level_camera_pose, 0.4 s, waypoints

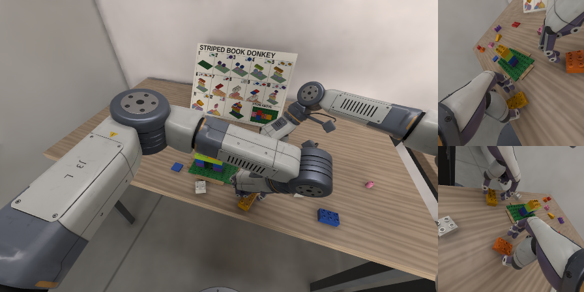R 175 454 403, 0 100 0, -95 0 -31, 48, tips 15 15 124, 23 78 125, 6 78 125, -10 40 66, -21 39 60. L 89 456 260, 0 100 0, 82 0 -57, 46, tips 15 -16 124, 24 -77 125, 6 -78 125, -10 -40 66, -22 -39 60. Base. Head -2 46. Camera 1246, 0 71 70, 100 0 0
R544613351500600500405500469048t500500500i500500500m500500500r500500500l500500500 L522614315500600500582500443046t500500500i500500500m500500500r500500500l500500500 B500500500 E500500

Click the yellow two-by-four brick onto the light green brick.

L523619315500600500582500443031t500492500i500509500m500508500
